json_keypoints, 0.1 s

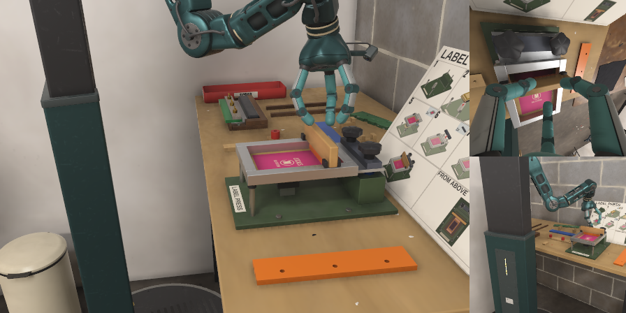R 328 -347 164, -13 -36 -92, -65 -67 36, 47, tips 0 -31 152, 28 16 152, -28 16 152. Base. Camera -85 -1005 412, 30 87 -39, 94 -34 -4
{"arm": {"points": [344.0, -303.8, 274.8, 349.8, -324.3, 152.0, 306.0, -369.4, 175.9], "thumb": [0.0, -31.3, 152.2], "index": [28.1, 16.2, 152.1], "middle": [-27.8, 16.1, 152.3]}, "base": [0.0, 0.0, 0.000]}

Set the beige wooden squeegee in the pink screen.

{"arm": {"points": [342.9, -314.9, 294.5, 361.2, -336.7, 173.3, 314.5, -379.9, 192.2], "thumb": [0.0, -31.1, 152.2], "index": [28.0, 15.8, 152.0], "middle": [-28.1, 15.8, 152.2]}, "base": [0.1, 0.0, 0.000]}
